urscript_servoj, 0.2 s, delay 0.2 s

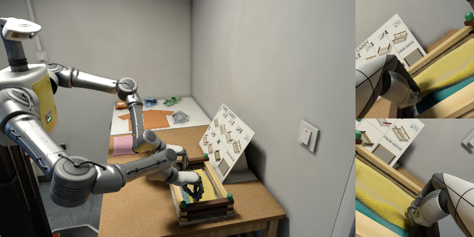R joints 46 60 -60 92 -156 42 -114, 708 -307 78, 27 0 -96, 96 0 27, 0, tips 17 42 134, 22 51 134, 7 49 135, -11 51 132. L joints 79 13 -110 81 22 -67 121, 696 -107 76, 27 0 -96, -96 0 -27, 0, tips 17 -39 135, 18 -56 136, 7 -55 136, -11 -52 131. Torso joints 780. Base. Camera 492 -1099 771, 17 90 -39, 98 -20 -2
servoj([0.8069, 1.0503, -1.0475, 1.5982, -2.7159, 0.7413, -1.9930]) # right
rq_move(255) # right
set_thumb([0.017, 0.042, 0.134]) # right
set_index([0.022, 0.051, 0.134]) # right
set_middle([0.007, 0.049, 0.135]) # right
set_ring([-0.011, 0.051, 0.132]) # right
servoj([1.3761, 0.2252, -1.9208, 1.4143, 0.3873, -1.1729, 2.1134]) # left
rq_move(255) # left
set_thumb([0.017, -0.039, 0.135]) # left
set_index([0.018, -0.056, 0.136]) # left
set_middle([0.007, -0.055, 0.136]) # left
set_ring([-0.011, -0.052, 0.131]) # left
set_torso([0.780])
set_base([0.000, 0.000, 0.0000])

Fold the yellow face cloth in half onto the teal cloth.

servoj([0.8072, 1.0448, -1.0541, 1.5906, -2.7134, 0.7423, -1.9971]) # right
set_thumb([0.020, 0.062, 0.126]) # right
set_index([0.022, 0.040, 0.130]) # right
set_middle([0.005, 0.045, 0.132]) # right
servoj([1.3678, 0.2214, -1.9206, 1.4058, 0.3882, -1.1667, 2.1095]) # left
set_thumb([0.020, -0.065, 0.125]) # left
set_index([0.021, -0.039, 0.129]) # left
set_middle([0.006, -0.048, 0.132]) # left
set_base([0.000, 0.000, 0.0002])
